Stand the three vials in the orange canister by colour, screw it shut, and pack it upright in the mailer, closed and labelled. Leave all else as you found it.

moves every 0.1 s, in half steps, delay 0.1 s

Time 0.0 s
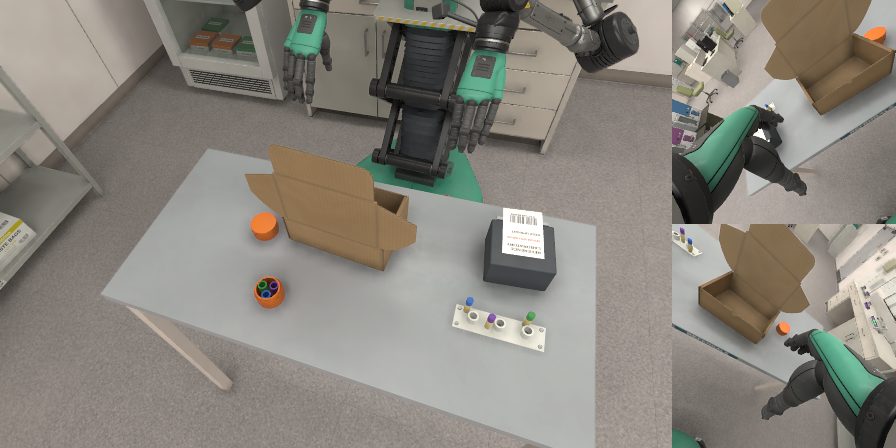C553 R478635447500600499461500408096t515488623i521606624m504606625r487607622l472604602e431617527 L549641409500600500539500592096t515512623i521394624m504394625r488393622l472396602e629634456

hold
R489494485500498500500
R474484460500494500500
R454474432500490500500
R440466410500488500500
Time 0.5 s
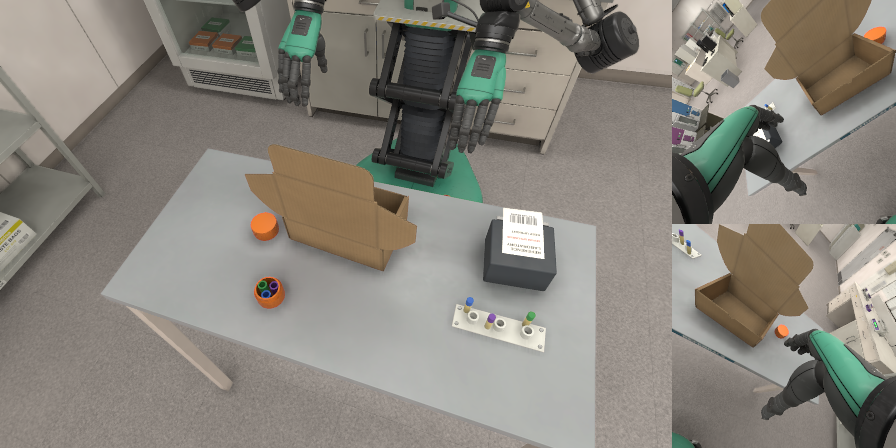C553 R475634442500600500464500407096t515488623i521606624m504606625r487607622l472604602e431617526 L549641409500600500540500592096t515512623i521394624m504394625r488393622l472396602e629634456

R433464400500486500500
R433462400500486500500
R441466414497488500500
R455472434497490500500
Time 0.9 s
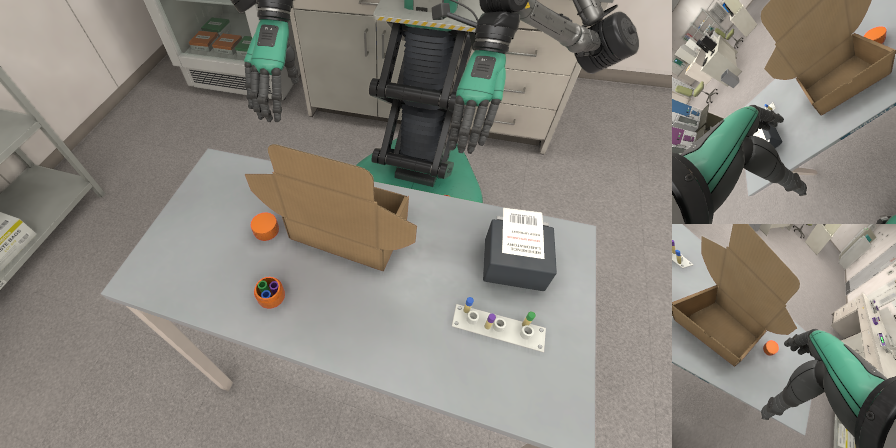C553 R462627423500600501473501404096t515488623i521606624m504606625r487607622l472604602e433613517 L549641409500600500540500592096t515512623i521394624m504394625r488393622l472396602e629634456

R471484459
R487492482498498501500
hold
hold
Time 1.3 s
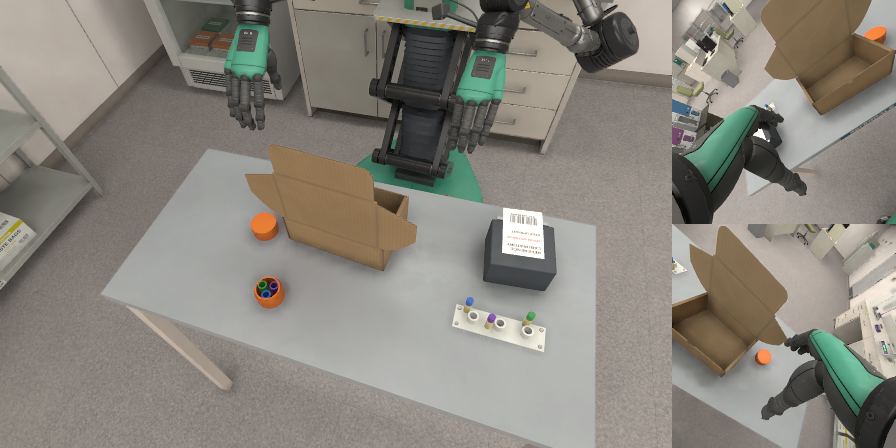C553 R457624415500600500476500403096t515488623i521606624m504606625r487607622l472604602e434611512 L549641409500600500540500592096t515512623i521394624m504394625r488393622l472396602e629634456

hold
hold
B504500501
B510500501
B518501502
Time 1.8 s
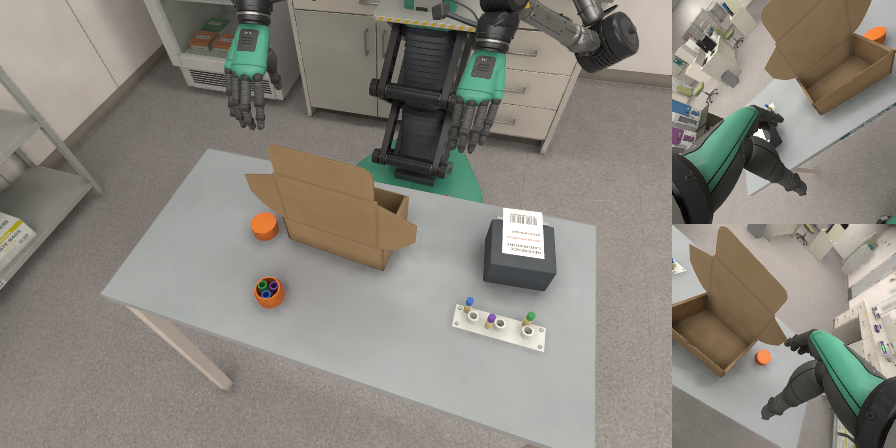C553 R457624415500600500476500403096t515488623i521606624m504606625r487607622l472604602e434611511 L549641409499600500539500592096t515512623i521394624m504394625r488393622l472396602e629634456

R498504494 B525501503
B531502505
B536502505
B539502506
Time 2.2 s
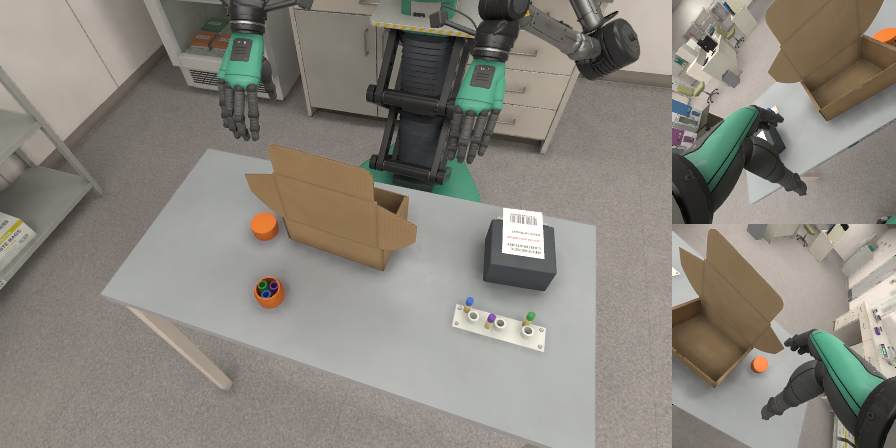C553 R454624406500600500477500403096t515488623i521606624m504606625r487607622l472604602e431611502 L547641401499600500539501592096t515512623i521394624m504394625r488393622l472396602e627634448

B541502506
B541502506
B540502505
B538502505
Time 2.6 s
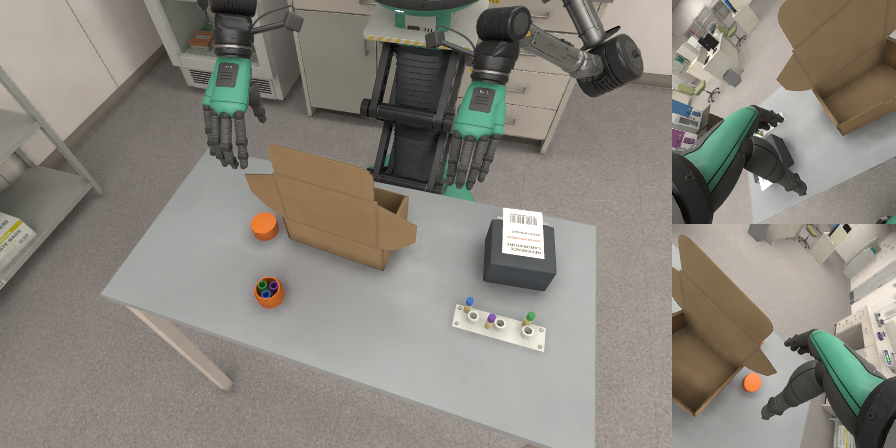C553 R451624389500600500478500402096t515488623i521606624m504606625r487607622l472604602e426611485 L543641385500600500537500593096t515512623i521394624m504394625r488393622l472396602e623634434

B534502505
B529501504
B523501503
B517501503
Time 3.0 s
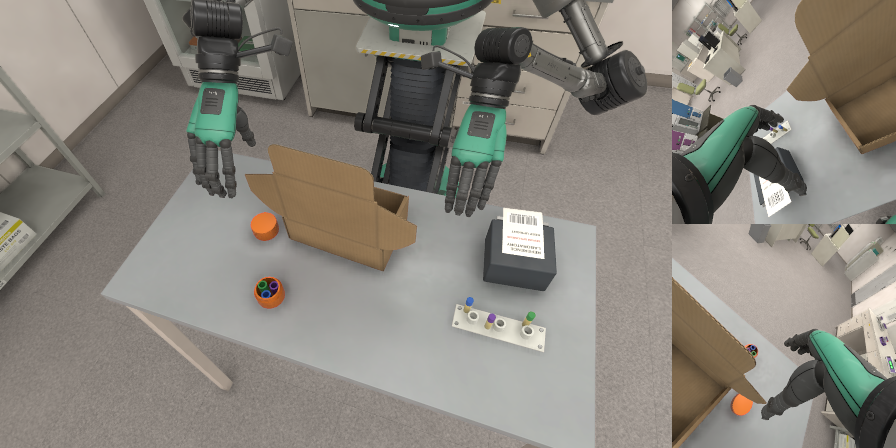C553 R448624374500600500480500402096t515488623i521606624m504606625r487607622l472604602e422611470 L540641371500600500536500593096t515512623i521394624m504394625r488393622l472396602e619634422

B509501502
hold
hold
hold
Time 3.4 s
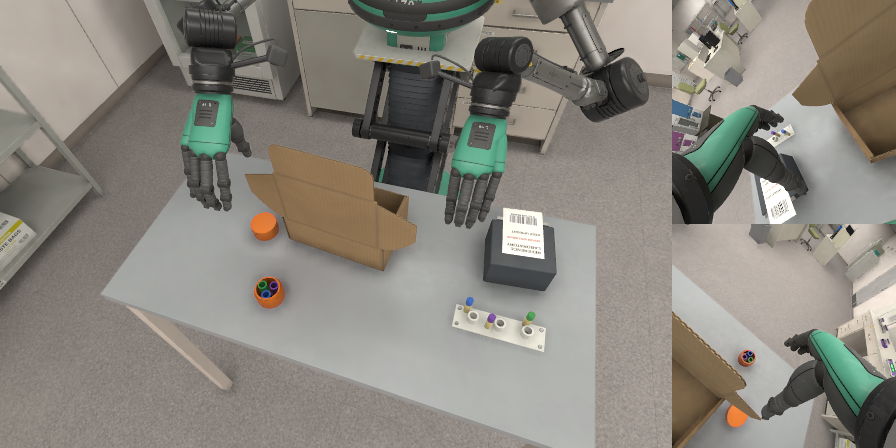C553 R447624369500600500480500402096t515488623i521606624m504606625r487607622l472604602e421611465 L540641367500600500535500594096t515512623i521394624m504394625r488393622l472396602e618634418

hold
hold
hold
hold
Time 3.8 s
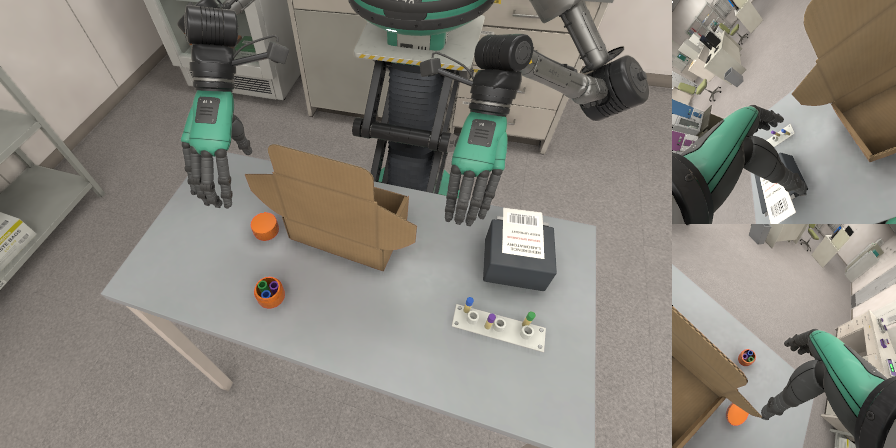C553 R448624370500600500480500402096t515488623i521606624m504606625r487607622l472604602e421611465 L540641368500600500535500593096t515512623i521394624m504394625r488393622l472396602e618634418

hold
hold
Ri499500500m500493500r500499500
Ri497500500m500467494r500480501l501492504
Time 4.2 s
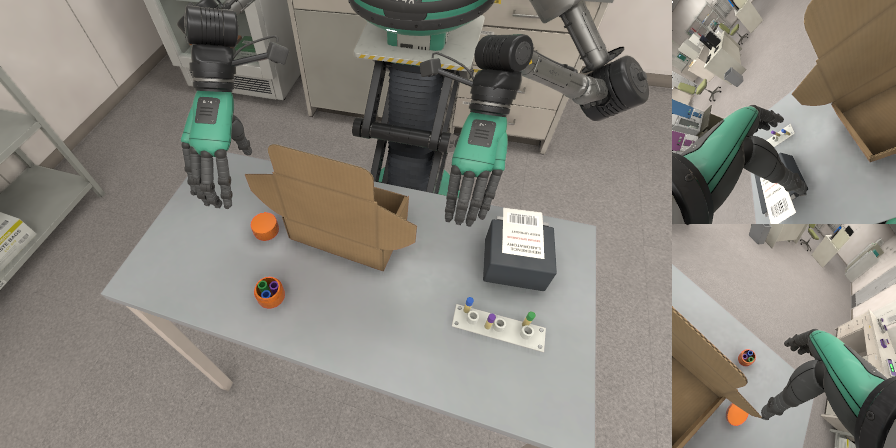C553 R448624370500600500480500402096t515488623i521606624m504606625r487607622l472604602e421611465 L540641368500600500535500594096t515512623i521394624m504394625r488393622l472396602e618634418

Ri495500500m501444473r501448487l503463506
Ri495500500m502448456r502436457l507439486
Rm502470459r502456447l507444458
Rm501491477r502484459l505471452
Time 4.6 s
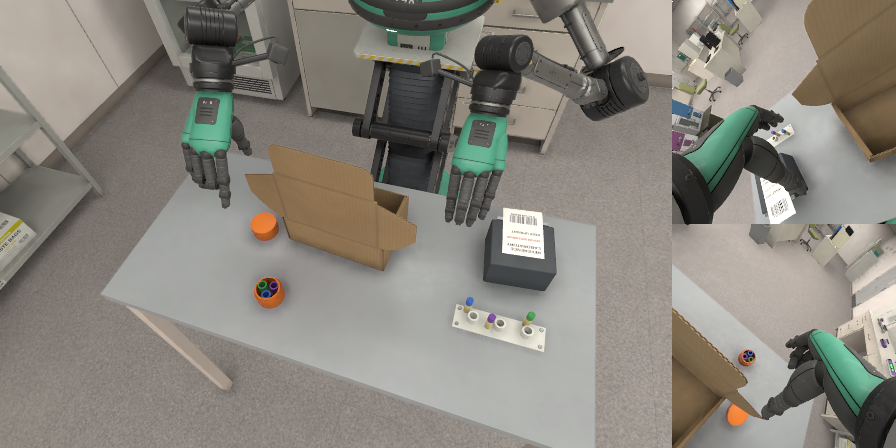C553 R448624370500600500480500402076t515488623i517605624m505553602r488556609l473568608e421611465 L540641368500600500535500594096t515512623i521394624m504394625r488393622l472396602e618634418

Rm501497492r501498485l501495470
Rm500499495r500500498l500501492
Rr500500498l501500498
Rr500500498l500500498 Lm500502500
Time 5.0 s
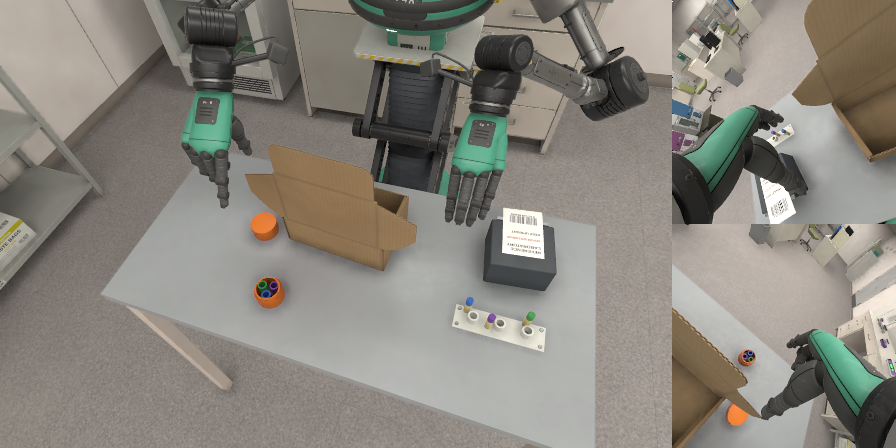C553 R448624370500600500480500402071t515488623i515605624m506543577r490540570l479539562e421611465 L540641368500600500535500594096t515512623i521394624m504394625r488393622l472396602e618634418

Rm500500499r500500498l500500498 Li498500500m500519499r500511501l500502501
Rr500500498 Li496500500m500544485r500542494l502524507
Li495500500m501556462r502564467l506554496
Li496500500m502543456r503553447l507562469
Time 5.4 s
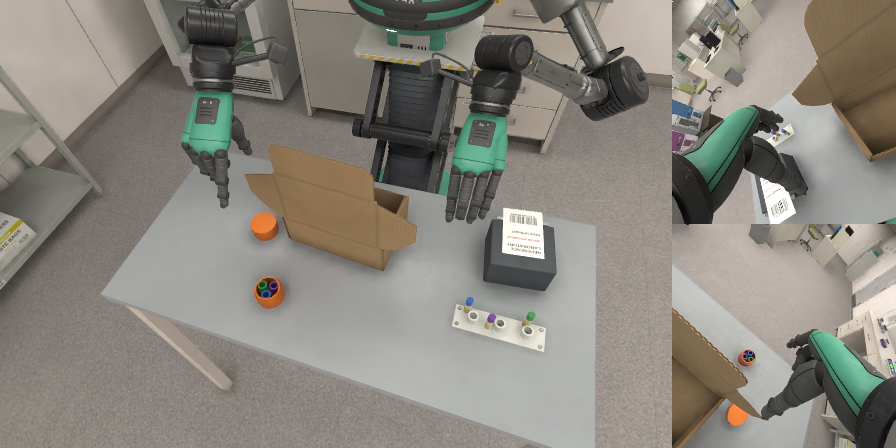C553 R448624370500600500480500402072t515488623i515605624m506543575r490540568l479539560e421611465 L540641368500600500535500594093t515512623i519394624m504414623r487408622l472401605e618634418

Lm502520467r502526452l504540454
Lm501505486l502514464
Lm501502493r500500493l501500484
Lm500500495r500500498l501500497
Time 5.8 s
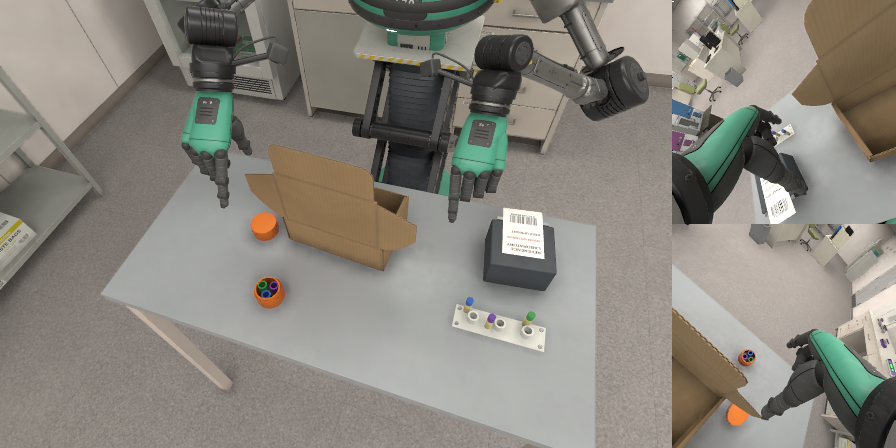C553 R448624370500600500480500402072t515488623i515605624m506543575r490540567l479539560e421611465 L540641368500600500535500594072t515512623i515395624m506456579r490460569l478461566e618634418

Ll501500498
Lr500499499l500500498
hold
Ll500500498
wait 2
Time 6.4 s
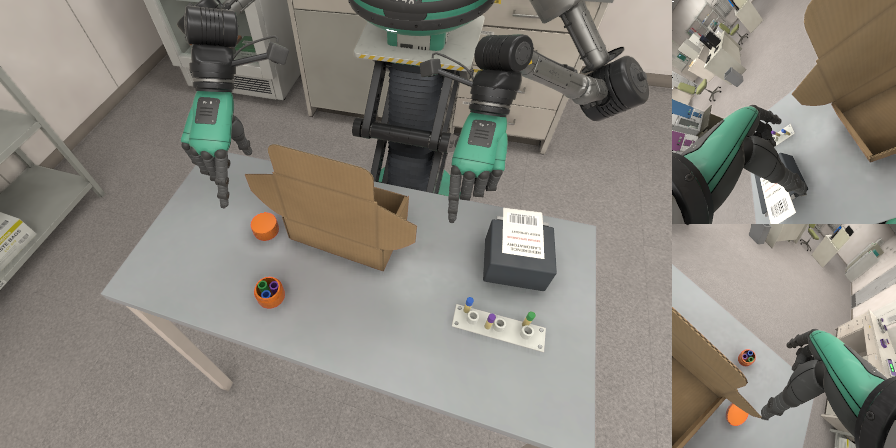C553 R448624370500600500480500402072t515488623i515605624m506543575r490540567l479539560e421611465 L540641368500600500535500594072t515512623i515395624m506456574r490460566l478461561e618634418

R484514482500496493500t500504501i500491502 L514502475500498500500t500496501i500509502l500500499
R470530462499490486500t500509502i500490502 L529506447500496500500t500491502i500514502
R462552444499484481500t500511501i500491501 L541510424500494500500t500489501i500516501
R464566437498482480500t500506500i500496500 L547510414500494500500t500487501i500512500
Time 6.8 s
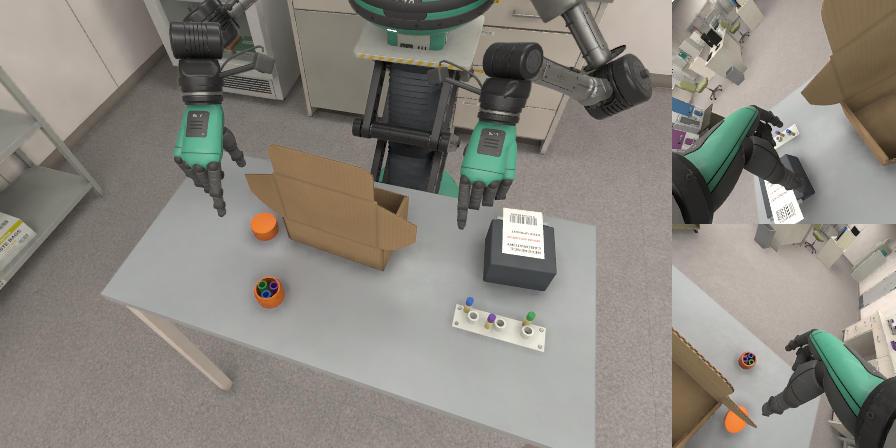C553 R444628365506600500485501401062t515493624i515597626m506543575r490540567l479539560e422612465 L543641361500600500534500594061t515507624i515405626m506456574r490460566l478461560e619633418

R474582440496482478500t500504500 L550508412500494500500t500489500i500510500
R487592448496484478500t500503500i500495500m500500499r500500499 L550508412500494500500t500490500i500512500
R500598456498484480500t500501500i500499500 L550510412t500490500i500511500
R508600460497486482500 L550510412497494500500t500490500i500511500
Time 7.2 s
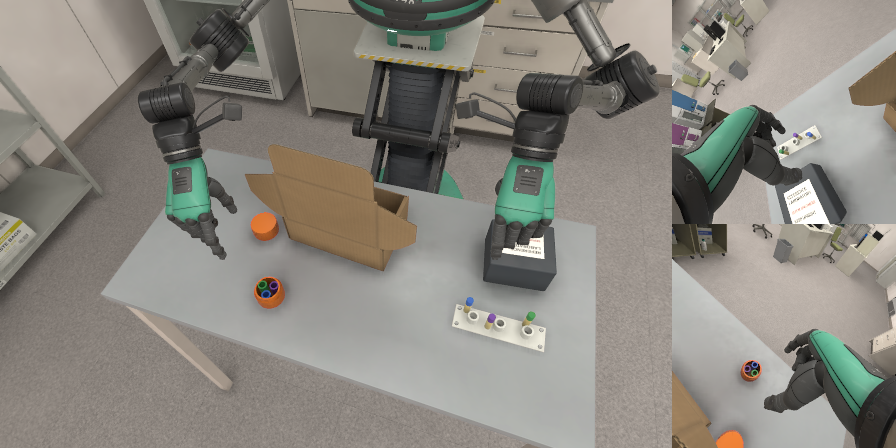C553 R440644353521598501497501400053t515500625i515592625m506543574r490540566l479539560e427616460 L553643343500600501530499595040t515493625i515420626m506456574r490460566l478461560e620631416

R515600467498488484500i500502500 L550510412497494500500t500491500i500505500
R518594474498490487500 L547510412499494498500t500491500i500505500
R517578483497490490500m500500501 L547508412500494500500t500491500i500504500
R515558489498494494500 L547508414499494498500t500497499i500507499r500500499
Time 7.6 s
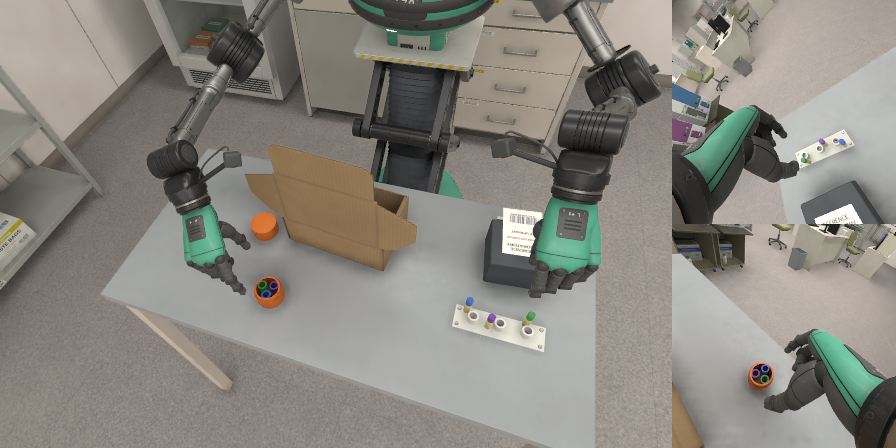C553 R444663347532595503506501400054t515500624i515594625m506543574r490540566l479539560e435620454 L562646325500600501527499596025t515482625i516428626m506456574r490460566l478461560e618628412

R508532494 L540508429497494500500t501483496i502521495m500500498r500500497l501499498
L530506446t499497500i499500500m500500501r500501500l501500500
R500500500500500500500 L518502470t501488498i501508498m500500499r500500499l501500499
Lt499505501i498489502m500500501r500500502l500500501
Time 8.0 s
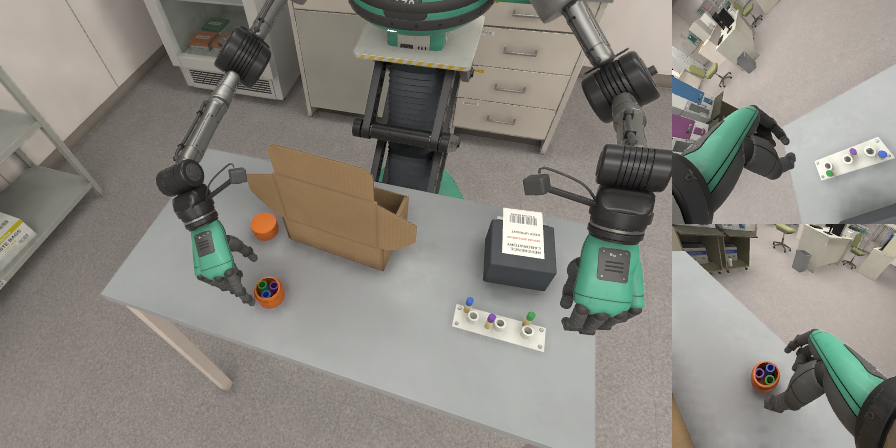C553 R445669346534594503508500400054t515500624i515594625m506543575r490540566l479539560e439621451 L570647312500600500524500597009t515472623i516439624m506456574r490460565l479461559e613625407

Lt500504501r500500501
L498500501500498500500r500500501
hold
hold
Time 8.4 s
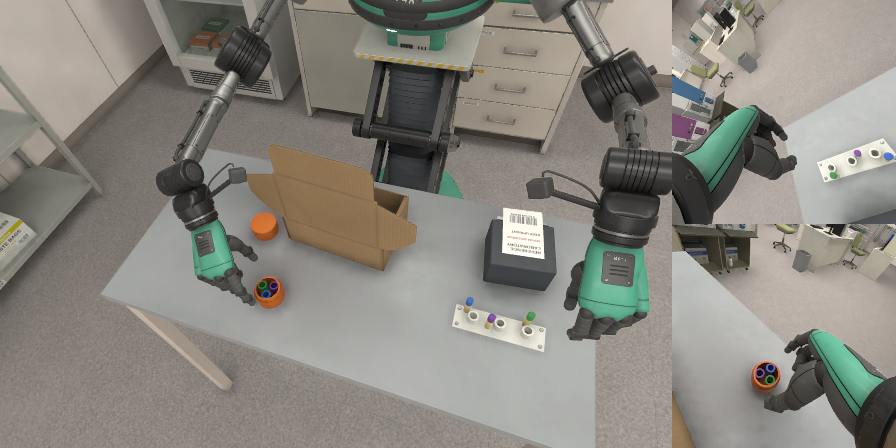C553 R445669346534594503508500400054t515500624i515594625m506543575r490540566l479539560e440621451 L570647311500600500523500597016t515475624i515432625m506456574r490460566l479461560e613624407

R509518499
R518538497
R523554498
R519550499
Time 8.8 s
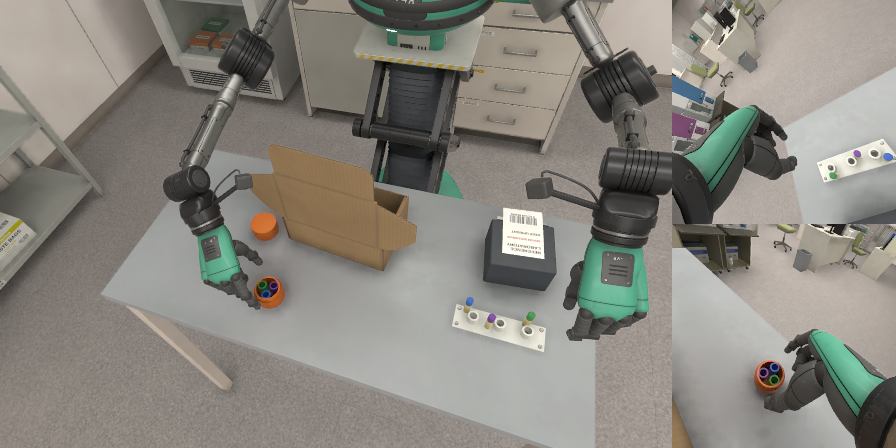C553 R447674345534594503508500400054t515500624i515594625m506543575r490540566l479539560e441622450 L570647311500600500523500597017t515476625i515431625m506456574r490460566l479461560e613624407

R516542501
R510528500
R506516501
hold
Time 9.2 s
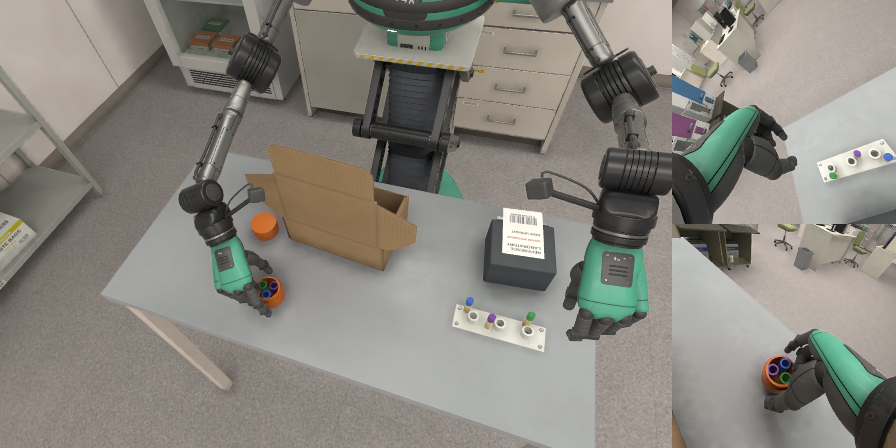C553 R450682345534594503508500400054t515500624i515594625m506543575r490540566l479539560e444624449 L570647311500600500523500597017t515476625i515431625m506456574r490460566l479461560e613624407

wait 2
Rt500503500i500497500
Rt500505500i500495500
Rt500505500i500495500
Rt500505500i500495500
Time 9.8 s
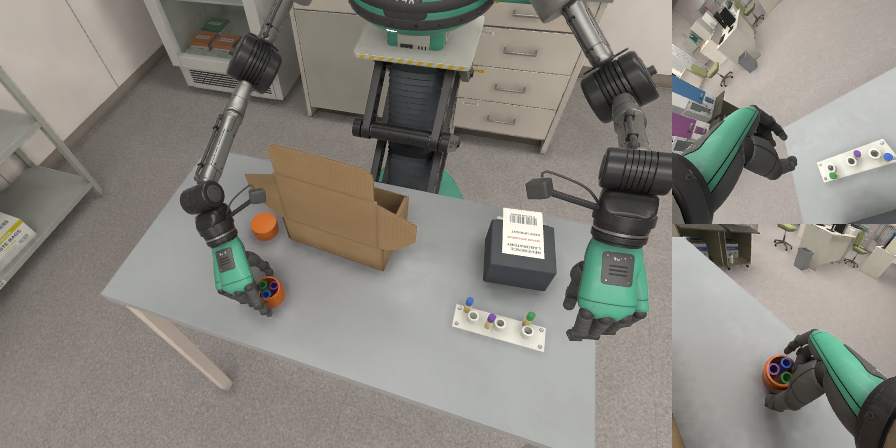C553 R450682345534594503508500400049t516503624i515590625m506543575r490540566l479539560e445624449 L570647311500600500523500597017t515476625i515431625m506456574r490460566l479461560e613624407

Rt500505500i500495500
Rt500505500i500495500
Rt500504500i500495500
Rt500504500i500495500
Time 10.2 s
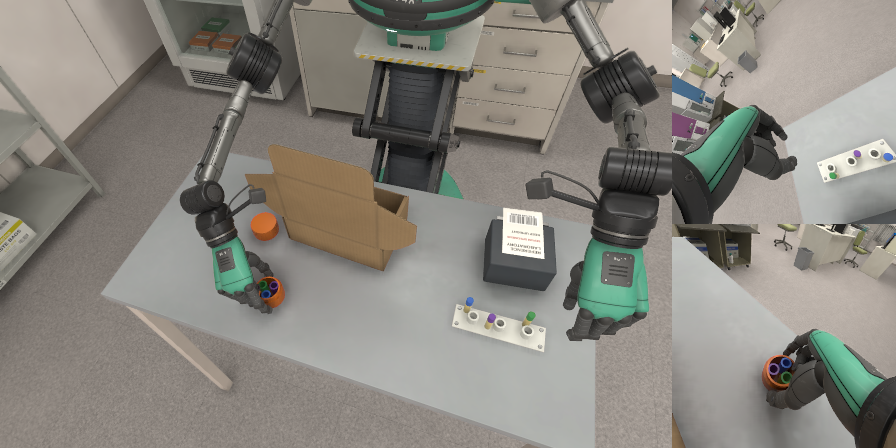C553 R450682345534594503508500400040t515508624i515584625m506543575r490540566l479539560e445624449 L570647311500600500523500597017t515476625i515431625m506456574r490460566l479461560e613624407

Rt500504500i500495500
Rt500504500i500495500
Ri500495500
Rt500505500i500495500m500500499l500501499
Rt500512499i501489499m500500497r500500497l500500498
Rt501518498i502483497l501500497
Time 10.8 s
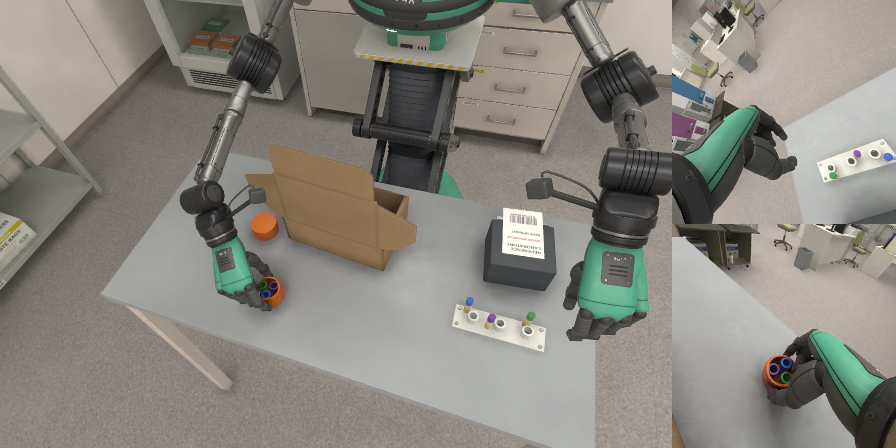C553 R450682345534594503508500400035t515511624i515579626m506543574r490540566l479539559e445624449 L570647311500600500523500597017t515476625i515431625m506456574r490460566l479461560e613624407

Rt501517498m500500497r500500497l501500497
Rt501519498i501481497m500500497r500500497
Ri501482497m500500497r500500497l501500497
Rm500500497r500500497
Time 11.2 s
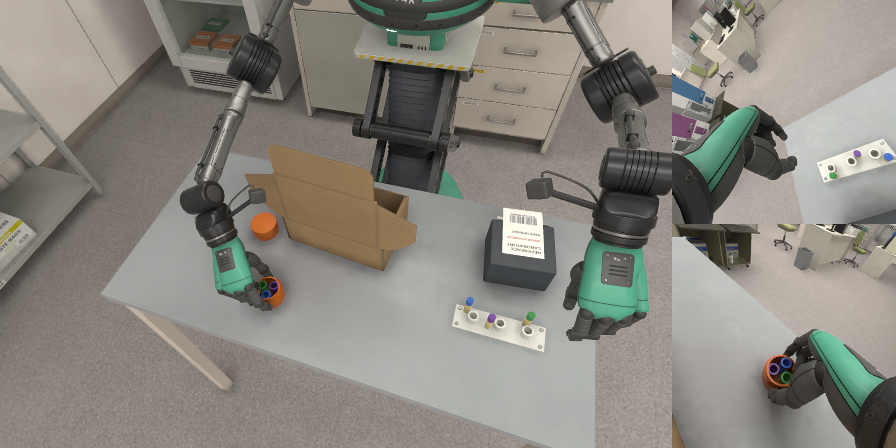C553 R450682345534594503508500400033t515512624i515578625m506543570r490540562l479539556e445624449 L570647311500600500523500597017t515476625i515431625m506456574r490460566l479461560e613624407

Rt501519497m500500497r500500497l500500498
Rm500500497r500501497l500500498
hold
Rm500500497l500501498
R500494500
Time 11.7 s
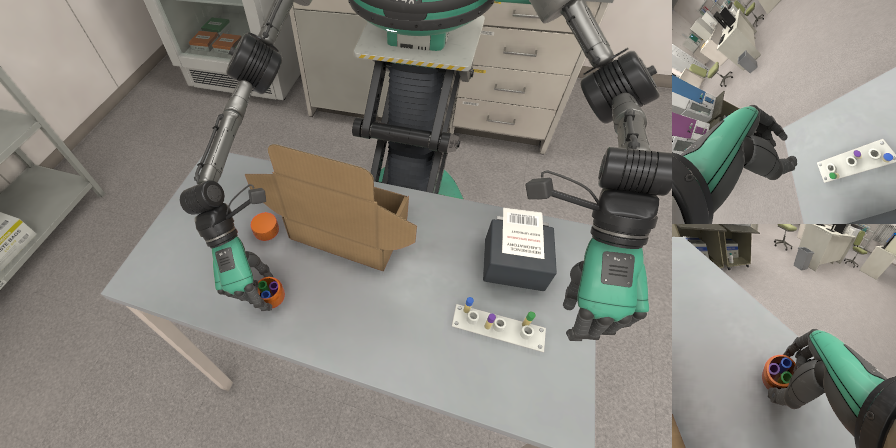C553 R450682345534594503508500400033t515513624i515578625m506543566r491540558l479539553e445624449 L570647311500600500523500597017t515476625i515431625m506456574r490460566l479461560e613624407

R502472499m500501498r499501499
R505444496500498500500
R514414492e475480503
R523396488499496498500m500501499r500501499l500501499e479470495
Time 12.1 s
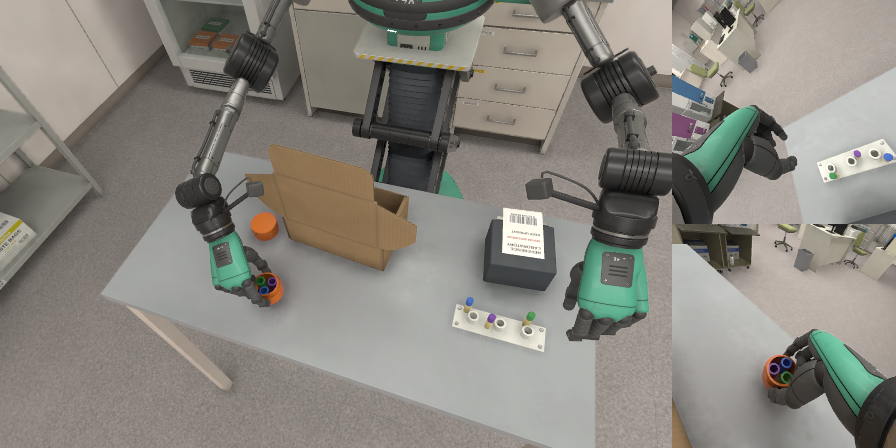C553 R451675345534594503509500400033t515513624i515578625m506544564r490541557l479540552e443624450 L570647311500600500523500597017t515476625i515431625m506456574r490460566l479461560e613624407

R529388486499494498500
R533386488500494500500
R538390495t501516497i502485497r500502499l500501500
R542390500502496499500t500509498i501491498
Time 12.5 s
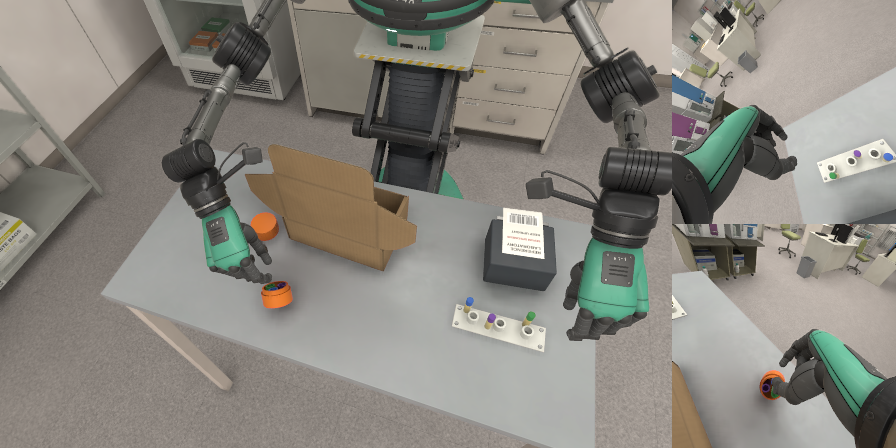C553 R457653342533594504512500401008t516530622i517561623m506545563r490542556l478541551e440618448 L570647311500600500523500597017t515476625i515431625m506456574r490460566l479461560e613624407

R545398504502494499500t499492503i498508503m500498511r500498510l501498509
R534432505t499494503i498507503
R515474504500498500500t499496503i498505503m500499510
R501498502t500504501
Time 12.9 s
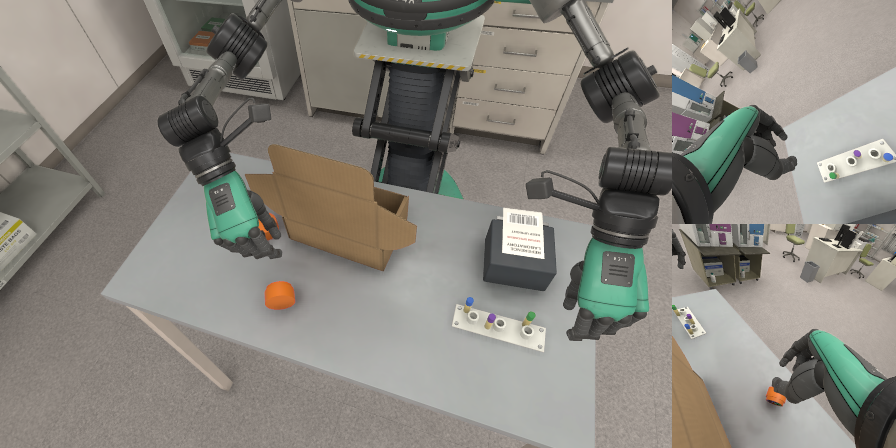C553 R464636343533594505514500401011t515528624i516564625m506543572r490540565l479539559e439612446 L570647311500600500523500597017t515476625i515431625m506456574r490460566l479461560e613624407

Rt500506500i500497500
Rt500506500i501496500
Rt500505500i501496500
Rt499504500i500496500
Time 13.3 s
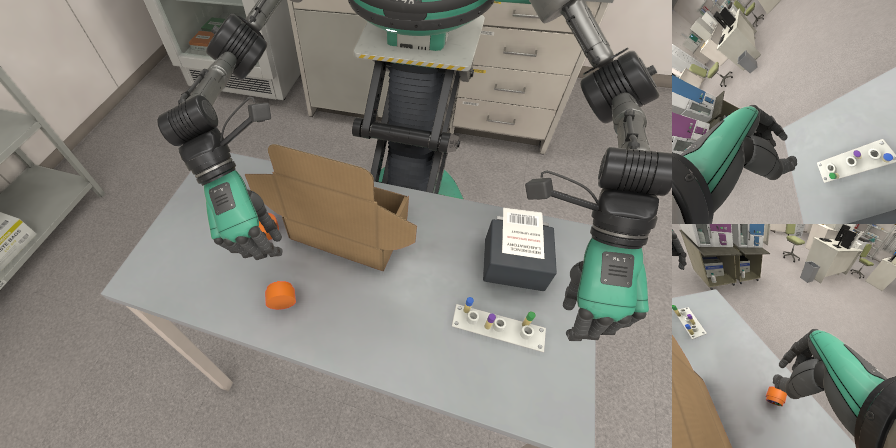C553 R464637343534594505515500401003t515534624i516560625m506543574r490540566l479539560e439612446 L570647311500600500523500597017t515476625i515431625m506456574r490460566l479461560e613624407

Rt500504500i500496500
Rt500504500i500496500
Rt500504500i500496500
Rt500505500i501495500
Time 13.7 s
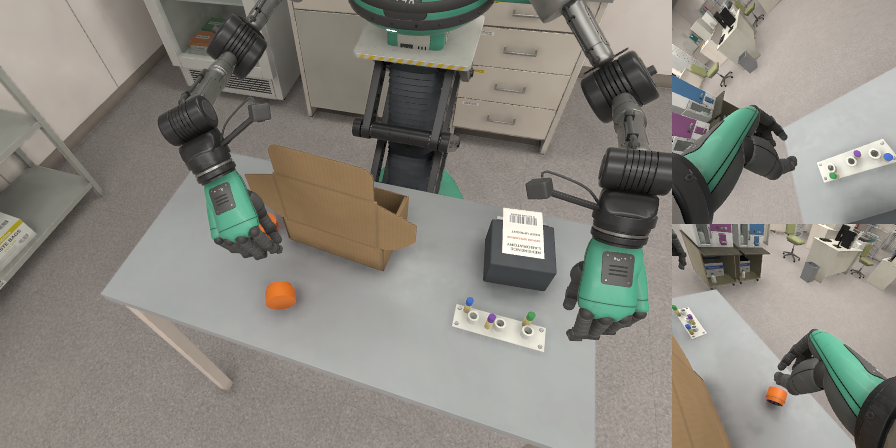C553 R464637343534594505515500401000t515539624i516556625m506543574r490540566l479539560e439612446 L570647311500600500523500597017t515476625i515431625m506456574r490460566l479461560e613624407

Rt500503500i500500501
Rt499493502i500509502m499501507
Rt499475503i500527503m499507527
Rt500463502i502539501m499533546
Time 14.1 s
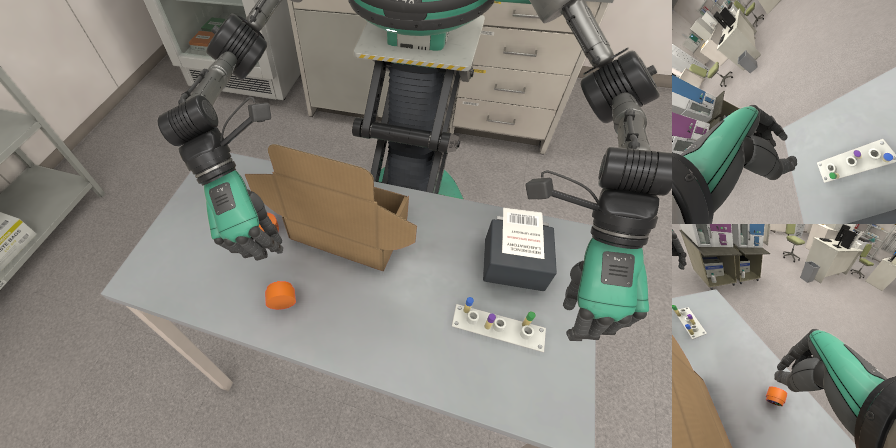C553 R464637343534594505515500401000t515538626i516559627m506543578r490540566l479539560e439612446 L570647311500600500523500597017t515476625i515431625m506456574r490460566l479461560e613624407

Rt501461499i506538498m501557543
Rt501470496i505522497m502556524
Rt500480496i504510498m501536506
Rt500489497i503509497m500514499
